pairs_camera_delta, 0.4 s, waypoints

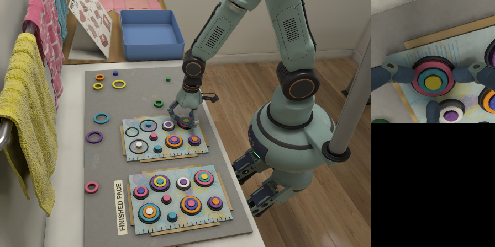R 3 -12 1193, -10 73 68, -55 53 -65, 51, tips 0 -33 135, 29 17 136, -29 17 135. Base. Camera 839, 9 -73 -68

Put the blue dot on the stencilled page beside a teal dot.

position x=+2 y=-17 z=-16 grip=+1 thumb thumb_x=+0 thumb_y=-1 thumb_z=+0 index index_x=+0 index_y=+0 index_z=+0 middle middle_x=+0 middle_y=+0 middle_z=+0 | base forward=+0 left=+0 turn_left=+0.0
